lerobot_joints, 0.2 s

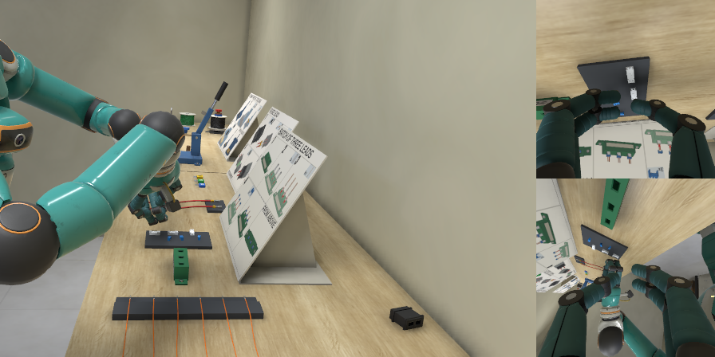R joints 56 46 -34 114 88 -71 -148, 414 -11 142, -5 72 -69, -87 -37 -32, 16, tips 0 -17 145, 12 16 146, -12 16 146. L joints 57 58 -53 129 45 -90 -24, 437 180 47, 38 1 -93, 15 99 7, 12, tips 0 15 130, 12 -14 130, -12 -14 130. Torso joints 451. Base. Camera 421 -1020 435, 21 95 -22, 98 -19 9
{"right_j1.pos": 56.2, "right_j2.pos": 45.9, "right_j3.pos": -34.2, "right_j4.pos": 114.5, "right_j5.pos": 88.1, "right_j6.pos": -71.4, "right_j7.pos": -147.8, "right_grip.pos": 13, "right_thumb_x.pos": 0.0, "right_thumb_y.pos": -17.0, "right_thumb_z.pos": 145.3, "right_index_x.pos": 11.5, "right_index_y.pos": 16.0, "right_index_z.pos": 146.3, "right_middle_x.pos": -11.5, "right_middle_y.pos": 16.0, "right_middle_z.pos": 146.3, "left_j1.pos": 57.4, "left_j2.pos": 58.0, "left_j3.pos": -52.6, "left_j4.pos": 128.6, "left_j5.pos": 45.2, "left_j6.pos": -90.3, "left_j7.pos": -24.3, "left_grip.pos": 10, "left_thumb_x.pos": 0.0, "left_thumb_y.pos": 15.1, "left_thumb_z.pos": 129.7, "left_index_x.pos": 11.5, "left_index_y.pos": -14.1, "left_index_z.pos": 130.3, "left_middle_x.pos": -11.5, "left_middle_y.pos": -14.1, "left_middle_z.pos": 130.3, "t1.pos": 451.1, "forward.pos": 0.0, "left.pos": 0.0, "turn_left.pos": 0.0}

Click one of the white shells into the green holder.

{"right_j1.pos": 56.2, "right_j2.pos": 45.9, "right_j3.pos": -34.3, "right_j4.pos": 114.4, "right_j5.pos": 88.1, "right_j6.pos": -71.4, "right_j7.pos": -147.8, "right_grip.pos": 13, "right_thumb_x.pos": 0.0, "right_thumb_y.pos": -16.7, "right_thumb_z.pos": 145.1, "right_index_x.pos": 11.5, "right_index_y.pos": 16.3, "right_index_z.pos": 146.4, "right_middle_x.pos": -11.5, "right_middle_y.pos": 16.3, "right_middle_z.pos": 146.4, "left_j1.pos": 53.6, "left_j2.pos": 56.2, "left_j3.pos": -47.8, "left_j4.pos": 127.3, "left_j5.pos": 45.3, "left_j6.pos": -92.5, "left_j7.pos": -9.1, "left_grip.pos": 9, "left_thumb_x.pos": 0.0, "left_thumb_y.pos": 14.8, "left_thumb_z.pos": 129.8, "left_index_x.pos": 11.5, "left_index_y.pos": -14.2, "left_index_z.pos": 130.2, "left_middle_x.pos": -11.5, "left_middle_y.pos": -14.2, "left_middle_z.pos": 130.2, "t1.pos": 451.1, "forward.pos": 0.0, "left.pos": 0.1, "turn_left.pos": 0.0}
